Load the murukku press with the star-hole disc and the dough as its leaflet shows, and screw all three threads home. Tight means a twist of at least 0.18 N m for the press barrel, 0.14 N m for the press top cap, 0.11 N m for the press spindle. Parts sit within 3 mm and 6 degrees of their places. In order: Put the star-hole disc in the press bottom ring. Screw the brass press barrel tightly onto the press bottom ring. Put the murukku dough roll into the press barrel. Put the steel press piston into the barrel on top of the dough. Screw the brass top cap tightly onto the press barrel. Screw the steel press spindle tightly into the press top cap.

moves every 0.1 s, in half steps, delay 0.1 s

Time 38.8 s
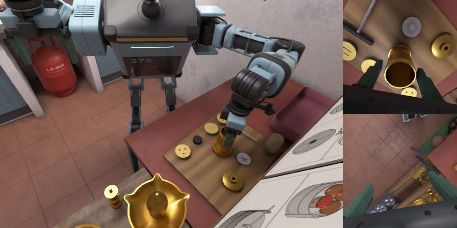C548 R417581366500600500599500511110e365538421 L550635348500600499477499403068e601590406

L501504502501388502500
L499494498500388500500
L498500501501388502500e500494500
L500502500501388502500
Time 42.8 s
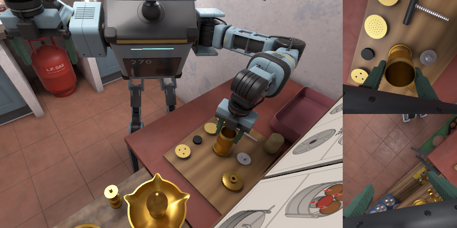C548 R417582366500600500599500511110e366539421 L550636348500600500575500434056e601588406

L503508500500612497500
L503508500499612498500
L504508502499612498500
L503508500497614497500e500502500
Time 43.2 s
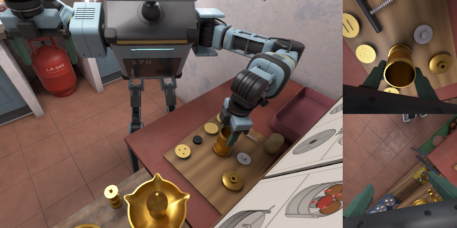C548 R417582366500600500599500511110e366539421 L550636348499600501510501401056e601590405

L503508500497614497500e503498503
L503508500499614498500
L503508500499612498500
L503508500497614500500
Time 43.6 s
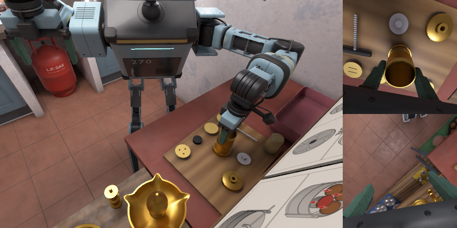C548 R417582366500600500599500511110e366539421 L550636348500600501424501435056e601590405

L503508500497612500500e504502505
L502508499500612500500
L502508499500614500500
L503508500500610500500
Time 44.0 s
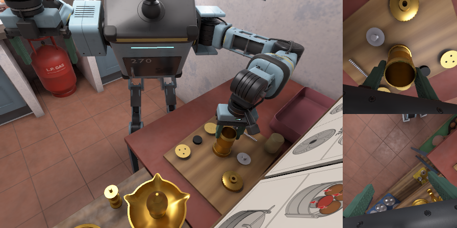C548 R417581366500600500599500511110e365538421 L550636348500600500401500514056e601591405

L503508500500578500500
L502508499500534500500
Le501494502
hold
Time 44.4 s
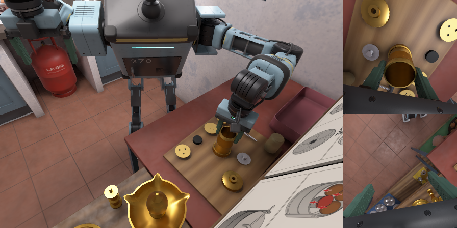C548 R417582366500600500599500511110e365538421 L550637348500600500418500557056e601593405

hold
L502504499500500500515
L502500499500492500512
L502500499500454500500
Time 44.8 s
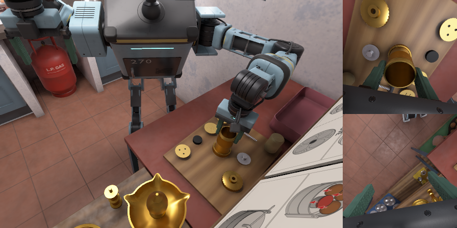C548 R417582366500600500599500511110e366539421 L550637348500600500418500557056e601592405

L500500500500414500500
L500500500500396500500
L500500500500392500500e503494503
L500500500501392502500
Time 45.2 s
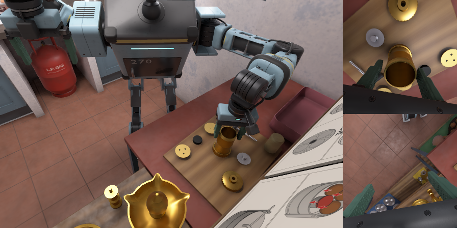C548 R417582366500600500599500511110e366539421 L550637348500600500400500496068e601592405

L500498500501392502500
L500500500500394500500e503494503
L500502500500394500500
L500500500501392502500e501490502
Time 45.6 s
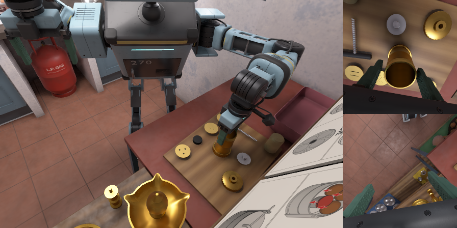C548 R417582366500600500599500511110e366540421 L550637348500600500434500425068e601591405

L500498500501392502500
L500500500501392502500
L500500500501400502500
L500500500500438500500
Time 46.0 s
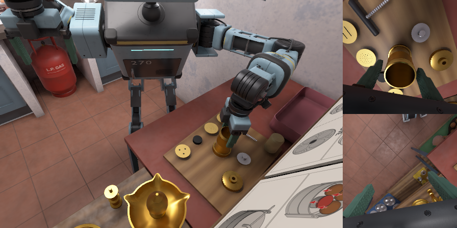C548 R417581366500600500599500511110e366540421 L550636348500600500500500400068e601590406

L500500500500478500500
hold
hold
L500500500500502500478
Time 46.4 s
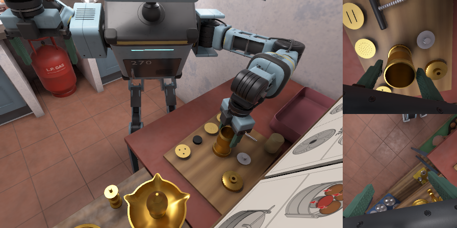C548 R417582366500600500599500511110e366540421 L550636348500600500528500404068e601590406

hold
hold
hold
L500500500500506500500
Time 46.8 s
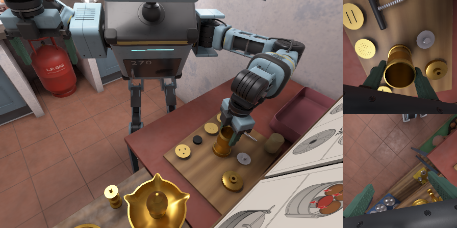C548 R417582366500600500599500511110e366540421 L550636348500600500527500404055e601590406

L500504500500536500500
L500508500499568498500
L500512500499584498500
L500516500499586498500e500504500
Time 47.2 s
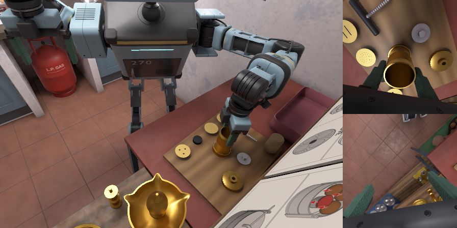C548 R417581366500600500599500511110e366540421 L550636348500600500493500400055e601591405

Re500500500 L500518500499586498500
L501518502500586500500e504512502
L501520502500584500500e504512502
L501522502500580500500e501508502
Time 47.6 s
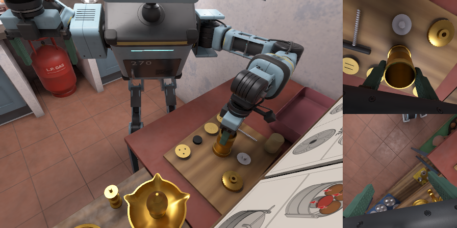C548 R417582366500600500599500511110e366540421 L550637348500600500434500425055e601592405

L501522502502578499500e501506502
L501522502502580499500
L501522502502580499500
L501518502500578500500
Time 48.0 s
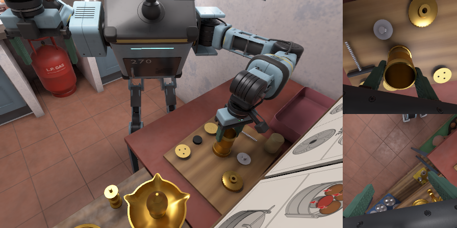C548 R417582367500600500599500511110e366539421 L550637348501600500403501475055e601592405

L501518502500578500500
L501518502500580500500e504506502
L501516502501580502500e503504503
L501512502503574500500
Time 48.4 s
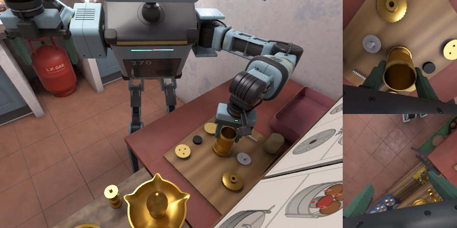C548 R417582366500600501599500511110e366540421 L550638348500600499406500533055e601593405

L503510500500546500500
L501510502
L501508502502504499500
hold
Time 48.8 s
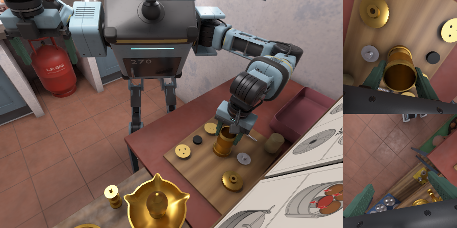C548 R417582366500600500599500511110e366539421 L550638348500600500418500557056e601594405

L501508502502502499514
L501504502
L501500502
L500494500
hold
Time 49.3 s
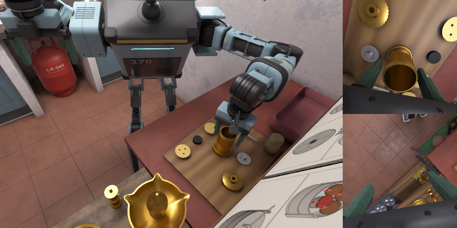C548 R417582366500600500599500511110e366539421 L550639348500600500419500558070e601594405

hold
hold
L500486500500476500500
L499472498501452502500
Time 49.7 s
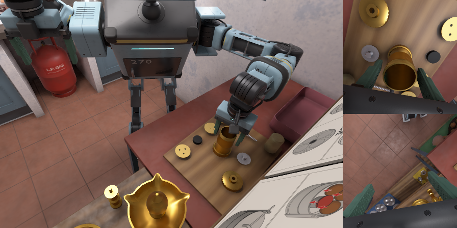C548 R417582366500600500599500511110e366539421 L550638348500600500417500556070e601594405

L499466498501442502500
L498466501500440500500
L498468501500446500500e497478500
L498474501500454500500
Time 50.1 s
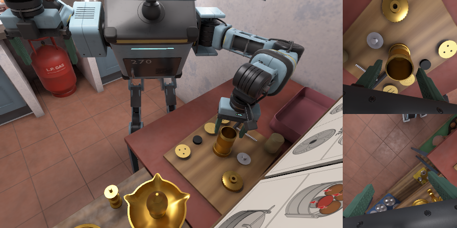C548 R417582366500600500599500511110e366539421 L550631348500600500401500516070e601591405

L499486498500474500500
hold
L500500500
hold
L500500500500500500500
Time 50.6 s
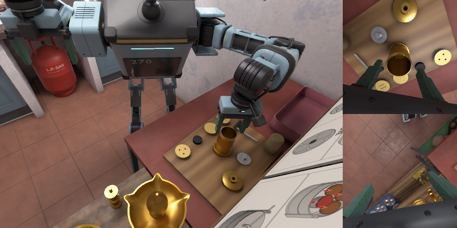C548 R417582366500600500599500511110e366539421 L550628348500600500400500499070e600588405

hold
L500500500500488500475
L500498500500468500500
L500500500500458500500
L500504500500458500500
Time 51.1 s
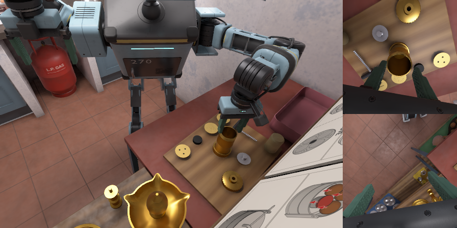C548 R417582366500600500599500511110e366539421 L550628348500600500400500492053e600588405

L500508500500470500500
L500512500
L500516500
L500516500500500500500
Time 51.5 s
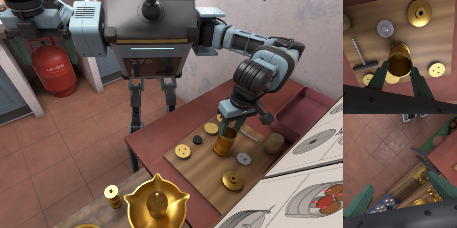C548 R417582366500600500599500511110e366539421 L549629348500600500406500467045e600589405

L500514500500506500500
L500520500501518502500e503500503
L502524499501532502500e504504502
L503524497500546500500
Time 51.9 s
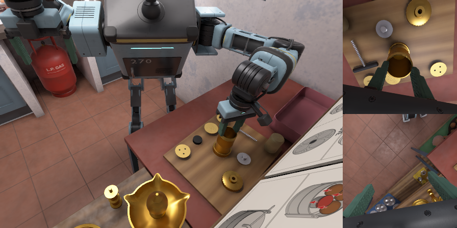C548 R417581367500600500599500511110e365538421 L549630349500600500404500472045e600589405

L503524495500554500500
L505524493498558501500
L503524495498558501500
L503524495498560501500e504508505
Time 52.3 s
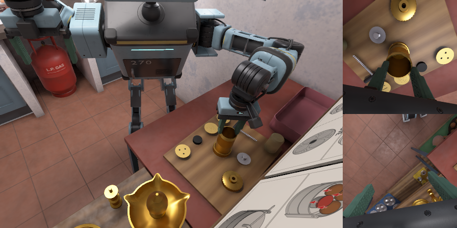C548 R417581367500600500599500511110e366540421 L549630349501600500400501508045e600590404

L502524496498560501500
L502524496500560500500
L502524499502546499500
L503524497501524502500
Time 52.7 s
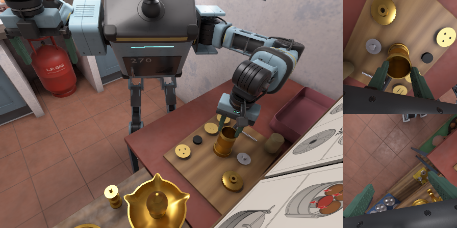C548 R417582367500600500599500511110e365538421 L549630348500600500413501549045e600590405

hold
hold
hold
L503512500502502499500
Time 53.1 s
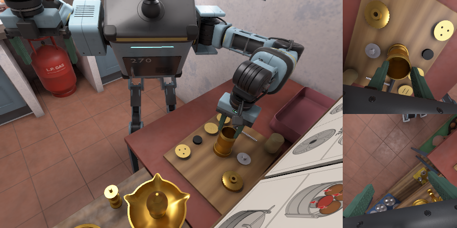C548 R417581367500600500599500511110e365538421 L549630348499600499418500557045e600591405

L503502500
L503492500
L503484500
L500486500
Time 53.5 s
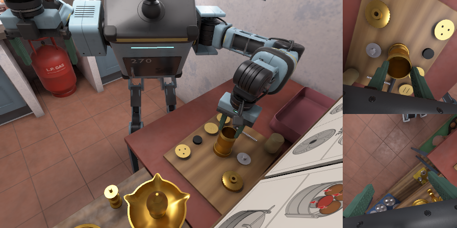C548 R417582366500600500599500511110e365538421 L550629348500600500418500558045e600590405

hold
hold
hold
L501470502500500500525
L508446504500496500500
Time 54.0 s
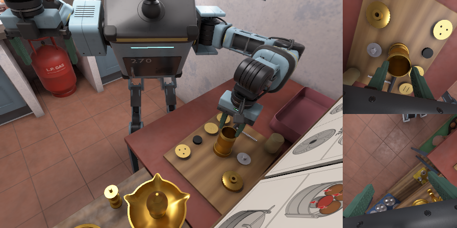C548 R417582366500600500599500511110e365538421 L550628348500600500418500558045e600590404

L543466514500480500500
L580500525500462500500e544502550
L599522529500454500500e552510563
L601526525500452500500e549514563
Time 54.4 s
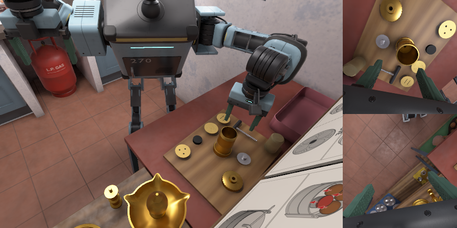C548 R417582366500600500599500511110e365538421 L559622351500600500411500545070e605587410

L598528515501450502500e537516555
L598528505501448502500e527512542
L596530494500448500500
L588528484500450500500
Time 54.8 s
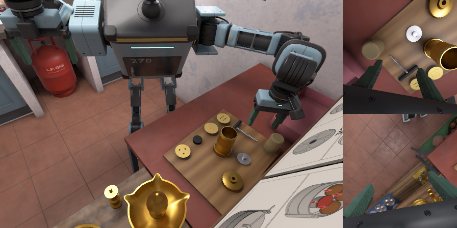C548 R417582366500600500599500511110e365538421 L581628354499600500400499508070e614590422

L570522484500460500500
L547514487499474498500
L523508494500486497500
hold
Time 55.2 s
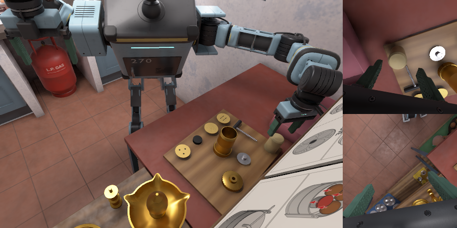C548 R417582366500600500599500511110e365538421 L596632351499600500402499478070e615593424

L500500500500500500500
hold
L500504500500500500503
L497520503
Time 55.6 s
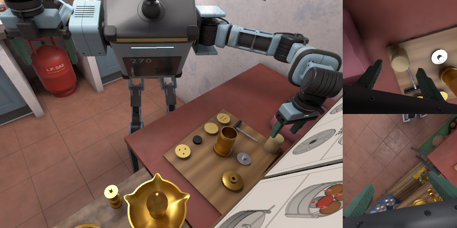C548 R417582366500600500599500511110e365538421 L597633351500600500403500476070e615593424

L495536504500500500496
L497538503
L498532501
L500518500
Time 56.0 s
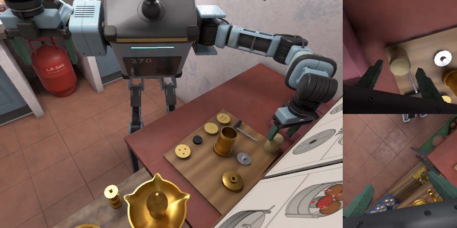C548 R417582366500600500599500511110e365538421 L596639351500600500403500476067e616595425

hold
hold
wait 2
L499500498500500500473
hold
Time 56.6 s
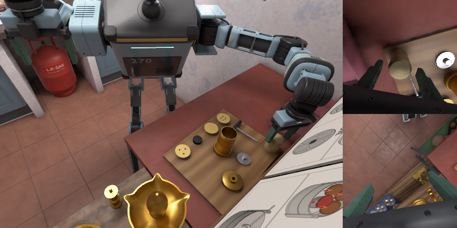C548 R417582366500600500599500511110e365538421 L596641351500600500403500476067e616596425

hold
hold
hold
hold
L495488504500498500495
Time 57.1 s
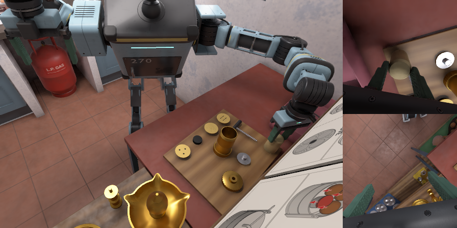C548 R417582366500600500599500511110e365538421 L596641351500600500403500476045e616596425

L487468506500496500500
L466450512500486500500e499476498
L437446521500474500500
L418448529500468500500
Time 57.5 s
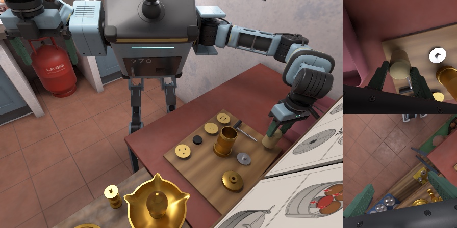C548 R417582366500600500599500511110e365538421 L591634353500600500405500468045e616594425

L412448531501464502500
L414448527501462502500
L413444520501460502500
L420440506501458502500e472460463
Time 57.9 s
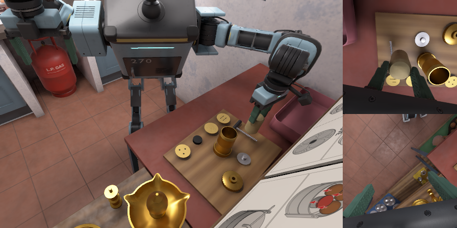C548 R417582366500600500599500511110e365538421 L572622360500600500418500443045e614589422

L429434489501454502500e463444458
L437432471501452502500e453440453
L446432456501452502500e449446454
L458450452500454500500e450448461
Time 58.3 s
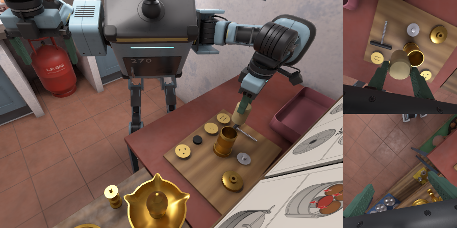C548 R417582366500600500599500511110e365538421 L557608356500600501442500419045e606579414

L467486457500460500500e460466471
L477518469498472501500e479492481
L491538486
L499534496
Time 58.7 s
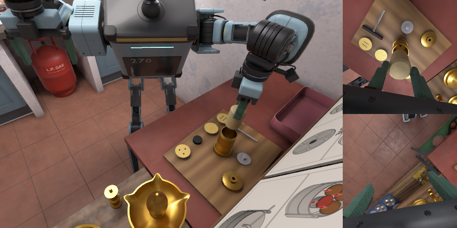C548 R417582366500600500599500511110e365538421 L550607348500600500465500406045e597572407

L501516502500500500500
L498502501
hold
hold
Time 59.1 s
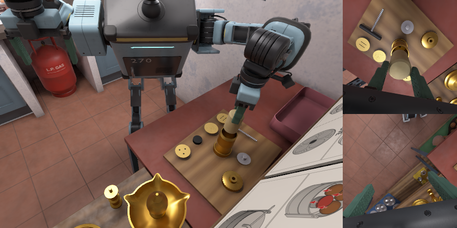C548 R417582366500600500599500511110e365538421 L550610348500600500465500406045e598574407

L502516499
L503532500
L503538500
L502538499
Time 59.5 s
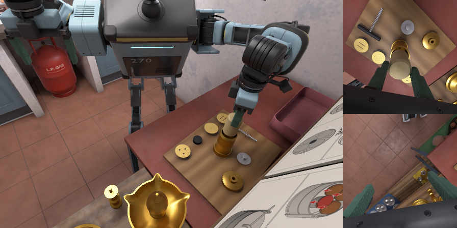C548 R417582366500600500599500511110e365538421 L551615348500600500465500406045e599576407

L500548500
L500556500e508516504
L500550500e507516502
L500538500e504518499
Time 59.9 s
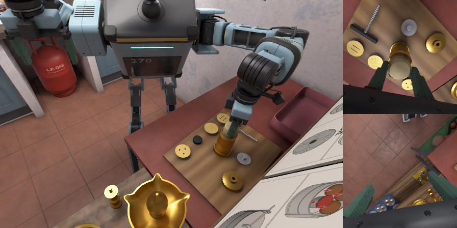C548 R417582366500600500599500511110e365538421 L551626348500600500465500406045e600580407

L500520500e502510499
Le500500500
L500498500
hold
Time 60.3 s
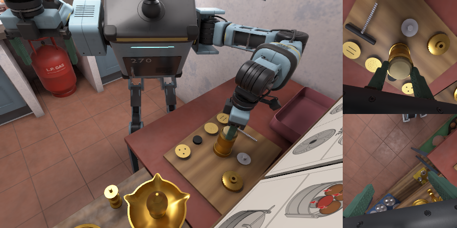C548 R417582366500600500599500511110e365538421 L551630348500600500465500406045e601582407

L500502500500500500514
L500500500500500500513
hold
hold
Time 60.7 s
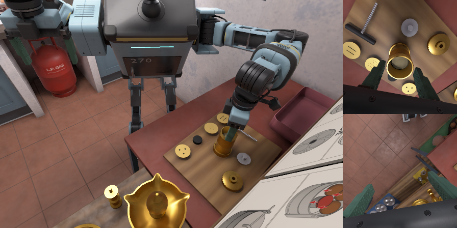C548 R417582366500600500599500511110e365538421 L551630348500600500465500406058e601582407

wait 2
L502482499500490500476
L506466498500476500500
L513474494500448500500
L521494488500422500500
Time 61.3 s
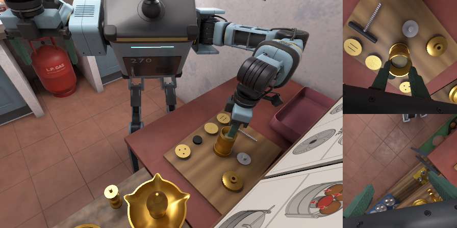C548 R417582366500600500599500511110e365538421 L551626348500600500473500404034e601581407

L524504485501410502500e502492506
L524504488501408502500
L524502488500408500500
L524504488501408502500
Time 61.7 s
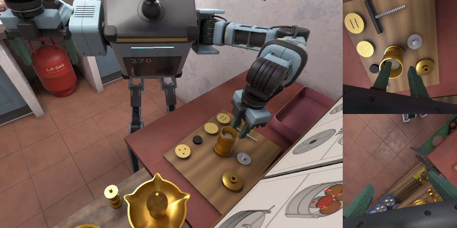C548 R417582366500600500599500511110e365538421 L556626345500600500536500407034e601579408

L525506487501406502500e501492504
L524504485501406502500
L523502487500406500500
L524506488500408500500
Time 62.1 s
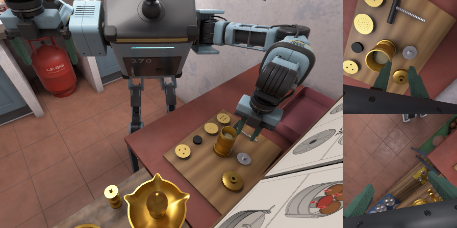C548 R417582366500600500599500511110e365538421 L561627343500600500584500446034e601579408

L524516488501410502500e500498500
L523528487501414502500
L517552489500430500500
L512574493500452500500
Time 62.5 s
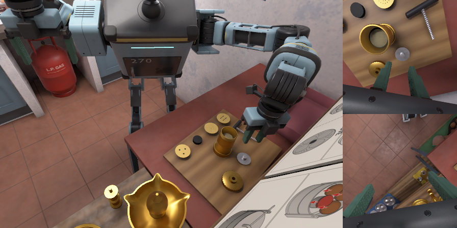C548 R417581366500600500599500511110e365538421 L566630339500600500598500520034e601579408

L507570496500474500500
L503552500
L500526500
L500508500500500500500
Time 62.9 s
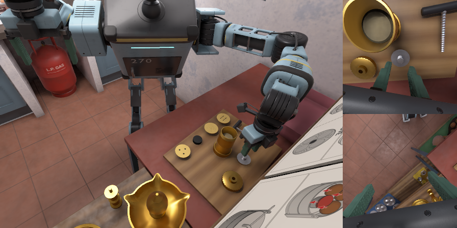C548 R417582366500600500599500511110e365538421 L568644338500600500591500542034e602585408

hold
hold
L498520501
L500540503e502512499
L503544503e503512500
